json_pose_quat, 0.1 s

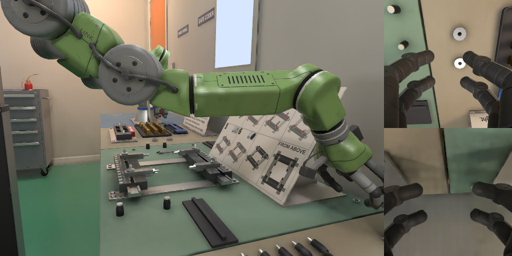R 673 -361 55, 58 -3 -81, 5 100 0, 54, tips 18 -35 135, 18 35 134, -18 35 135, -18 -34 134. L 429 412 128, 0 0 -100, 9 100 0, 33, tips 18 25 147, 18 -24 147, -18 -24 146, -18 25 147. Base. Camera 182 -711 273, 33 93 -18, 94 -33 1
{"right": {"position": [0.673, -0.361, 0.055], "rotation": [0.307, 0.024, 0.951, -0.006], "gripper": 0.054, "thumb": [0.018, -0.035, 0.135], "index": [0.018, 0.035, 0.134], "middle": [-0.018, 0.035, 0.135], "ring": [-0.018, -0.034, 0.134]}, "left": {"position": [0.429, 0.412, 0.128], "rotation": [0.000, 0.045, 0.999, -0.002], "gripper": 0.033, "thumb": [0.018, 0.025, 0.147], "index": [0.018, -0.024, 0.147], "middle": [-0.018, -0.024, 0.146], "ring": [-0.018, 0.025, 0.147]}, "base": [0.000, 0.000, 0.000]}

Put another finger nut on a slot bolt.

{"right": {"position": [0.720, -0.353, 0.044], "rotation": [0.309, 0.025, 0.951, -0.006], "thumb": [0.018, -0.035, 0.134], "middle": [-0.018, 0.035, 0.134]}, "left": {"position": [0.429, 0.412, 0.129], "rotation": [0.000, 0.045, 0.999, -0.003], "gripper": 0.034, "index": [0.018, -0.025, 0.147], "middle": [-0.018, -0.024, 0.147], "ring": [-0.018, 0.024, 0.147]}}
